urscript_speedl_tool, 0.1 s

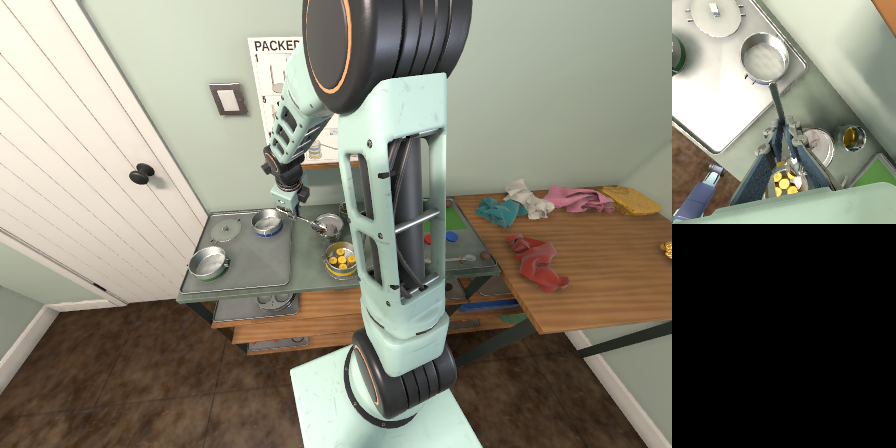R -136 526 520, -9 95 30, 39 -25 89, 8. Base. Head -20 48. Camera 688, 0 74 67, 100 0 0

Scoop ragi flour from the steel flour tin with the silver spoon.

speedl(in_tool([-0.042, 0.030, 0.020, 0.24, -0.22, -0.62]), a=5)
rq_move(248)
set_base([0.000, 0.000, 0.00])
set_head([0.00, 0.00])
